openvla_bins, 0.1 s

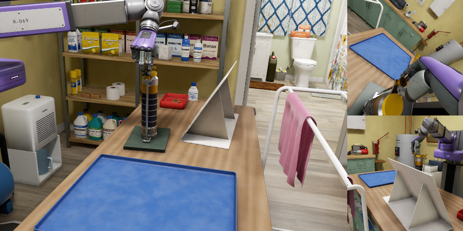R -89 -153 1046, -5 94 34, -20 32 -92, 22, tips 16 28 122, 24 65 123, 6 65 123, -7 28 64, -17 31 57. Base. Camera 503, 5 -94 -34

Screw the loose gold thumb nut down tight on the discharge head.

127 128 128 130 92 115 63 128 127 128 128 128 128 128 128 128 129 128 127 128 128 128 128 128 128
